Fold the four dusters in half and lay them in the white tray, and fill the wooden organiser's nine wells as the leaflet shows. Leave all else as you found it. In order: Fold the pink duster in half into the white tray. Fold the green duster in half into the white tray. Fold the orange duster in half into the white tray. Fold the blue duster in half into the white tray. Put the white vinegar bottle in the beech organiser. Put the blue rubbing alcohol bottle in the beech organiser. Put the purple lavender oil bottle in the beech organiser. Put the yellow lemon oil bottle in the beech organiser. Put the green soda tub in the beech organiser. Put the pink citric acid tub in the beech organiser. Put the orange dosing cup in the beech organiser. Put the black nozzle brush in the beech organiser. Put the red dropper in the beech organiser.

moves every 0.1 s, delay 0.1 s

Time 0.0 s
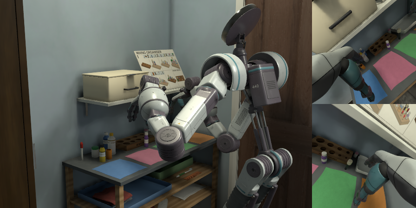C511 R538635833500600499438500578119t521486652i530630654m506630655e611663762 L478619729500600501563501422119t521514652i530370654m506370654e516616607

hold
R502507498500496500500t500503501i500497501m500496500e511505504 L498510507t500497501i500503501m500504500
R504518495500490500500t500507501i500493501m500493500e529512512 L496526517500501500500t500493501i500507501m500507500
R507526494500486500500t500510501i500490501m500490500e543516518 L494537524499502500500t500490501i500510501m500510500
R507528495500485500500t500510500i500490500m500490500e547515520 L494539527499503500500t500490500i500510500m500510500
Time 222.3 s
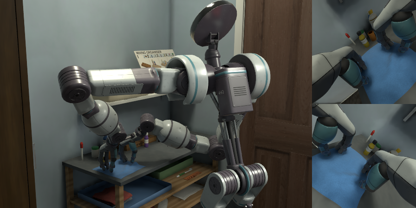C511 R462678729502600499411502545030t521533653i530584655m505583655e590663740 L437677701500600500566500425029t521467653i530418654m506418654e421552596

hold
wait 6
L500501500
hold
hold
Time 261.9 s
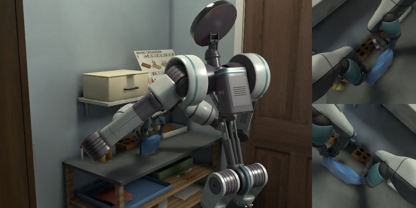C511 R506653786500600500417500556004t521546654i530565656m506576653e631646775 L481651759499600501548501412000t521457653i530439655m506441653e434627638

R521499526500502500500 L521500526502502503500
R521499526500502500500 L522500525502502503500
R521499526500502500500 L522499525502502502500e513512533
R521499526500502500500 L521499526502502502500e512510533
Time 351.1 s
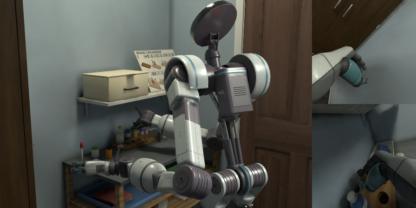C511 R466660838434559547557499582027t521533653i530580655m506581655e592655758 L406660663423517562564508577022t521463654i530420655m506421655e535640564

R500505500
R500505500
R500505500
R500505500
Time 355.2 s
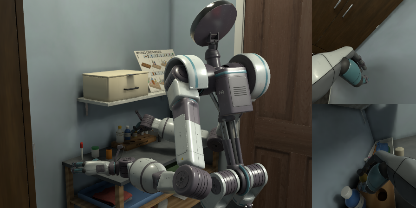C511 R466666838434559546557499582042t522526653i531589655m506589655e593656757 L406660663423517562564508577022t521463654i530420655m506421655e535640564

hold
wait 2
R505499496
R510498493
R512498491
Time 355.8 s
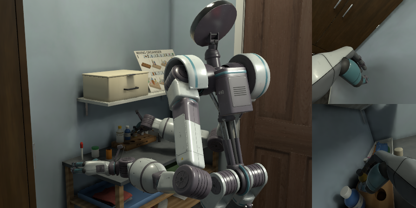C511 R467666837434559546557499582042t522527653i530589655m506589655e594656756 L405660663423517562564508577022t521463654i530420655m506421655e535640564

R512497492
R512497491
R512495491
R513495491e514503499
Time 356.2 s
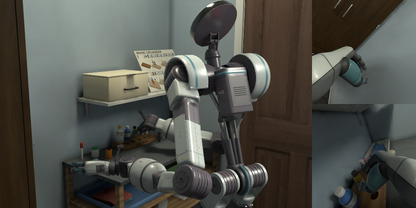C511 R473665833434559546557499582042t522527653i530589655m506589655e599658754 L406660663423517562564508577022t521463654i530420655m506421655e535640564

R513495492
R508497495
hold
R499500500
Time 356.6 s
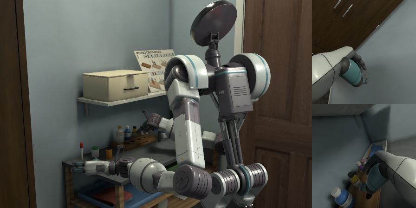C511 R477663830434559546557499582042t522527653i530589655m506589655e604660754 L406660663423517562564508577022t521463654i530420655m506421655e535640564

hold
hold
hold
R496498487499495498500t500498500i500502500m500502500
R491497474498491497500t500494500i500506500m500506500
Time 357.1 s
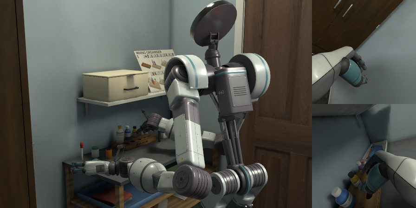C511 R477663830434559546557499582042t522527653i530589655m506589655e603660754 L406660663423517562564508577022t521463654i530420655m506421655e535640564

R489496467498489496500t500491500i500509500m500509500e505501500
R489496467498489496500t500492500i500508500e505500502
R489496468497489496500m500504499e504500501
R488497468497489496500e501500500
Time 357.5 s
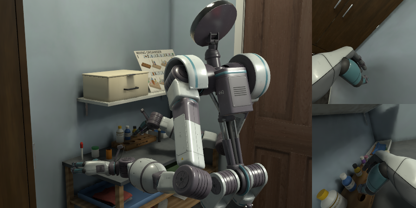C511 R473662818431564535545499589059t522519653i530598655m506598655e605660753 L406660663423517562564508577022t521463654i530420655m506421655e535640564

R484497467498490496500e495500499
R480498466498491496500e489499498
R477499466498491496500e486499497
R477499467499491496500e485498497
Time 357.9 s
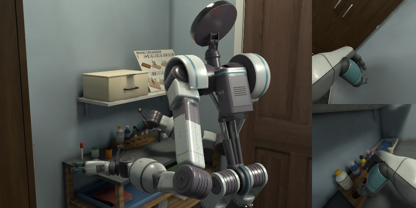C511 R466661803431569523531500595062t522517653i530599655m506599654e603660753 L406660663423517562564508577022t521463654i530420655m506421655e535640564

R477500466499491496500e484499497
R477498467499492496500e482498497
R478500466499492496500e482498496
R477499467499492496500e482497496
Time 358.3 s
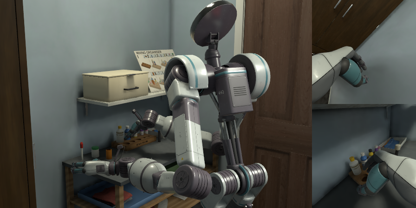C511 R457661788433573514519499598062t522517653i530599655m506599654e596659751 L406660663423517562564508577022t521463654i530420655m506421655e535640564

R477500472499492496500e482496497
R476500477499493497500e481495497
R476502480499493498500e482495497
R476502480499493498500e482496497
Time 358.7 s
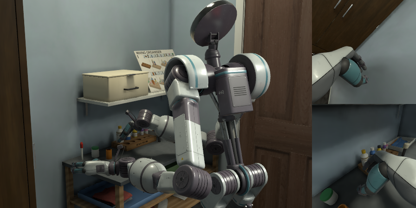C511 R447660776436577506509499600062t522517653i530599655m506599654e588658750 L406660663423517562564508577022t521463654i530420655m506421655e535640564

R477501480500493498500e482492504
R476501480500494498500e482484516
R478501486e482480522
R480502491e483481520
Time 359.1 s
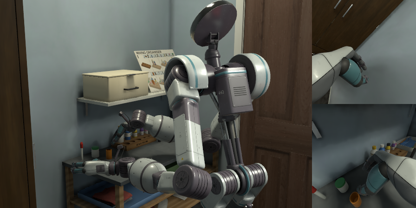C511 R435661766438579500499499600062t522517653i530599655m506599654e578651754 L406660663423517562564508577022t521463654i530420655m506421655e535640564

R482504493e483482517
R481502493500499500500e482481515
R481502493e482480514
R483503494e483481512
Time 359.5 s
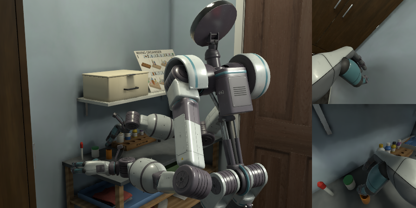C511 R428663763438579499498499600062t522517653i530599655m506599654e572646759 L406660663423517562564508577022t521463654i530420655m506421655e535640564

R489502497e489488508
hold
hold
hold
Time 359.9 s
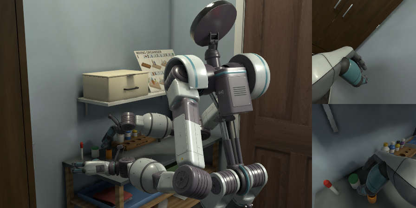C511 R423664762438579499498500600062t522517653i530599655m506599654e568641762 L405660663423517562564508577022t521463654i530420655m506421655e535640564

hold
hold
R494502500e494492505
R488505500e488483511
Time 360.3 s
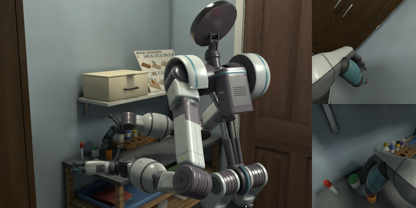C511 R423664762438579499498500600062t522517653i530599655m506599654e568641763 L406660663423517562564508577022t521463654i530420655m506421655e535640564

R485506501e485479513
R486507501e485480512
R486506501e485479510
R486505501e485479509
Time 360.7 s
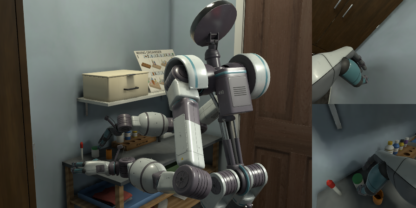C511 R417666762438579499498500600062t522517653i530599655m506599654e562633767 L406660663423517562564508577022t521463654i530420655m506421655e535640564

R488505500e486483506
R490507500e489488502
R490506500e489490500
R490505500e490490500
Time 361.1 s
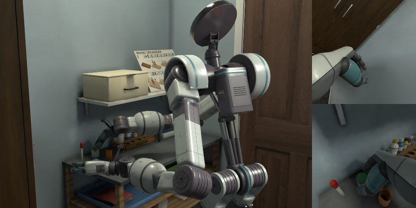C511 R412669762438579499498500600062t522517653i530599655m506599654e557626769 L406660663423517562564508577022t521463654i530420655m506421655e535640564

Re493494500
R498500500
hold
hold
Rt500505500i500496500m500497500
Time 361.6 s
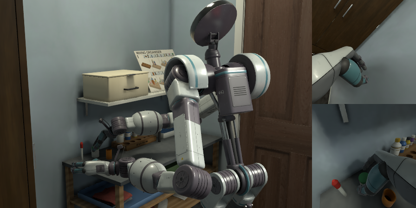C511 R410670762438579499498500600062t522517653i530599655m506599654e554623769 L406660663423517562564508577022t521463654i530420655m506421655e535640564

Rt500507500i500495500m500495500
Ri500495500
Rt500504500i500494500m500495500
Rt500504500i500494500m500496500
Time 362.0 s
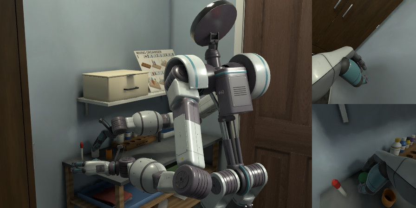C511 R410670762438579499498500600051t522523653i530594655m506594654e554623769 L406660663423517562564508577022t521463654i530420655m506421655e535640564

Ri500494500m500496500
Rt500504500i500494500m500496501
Rt499504500i500494500m500496501
Rt499500500i500497500m500495500
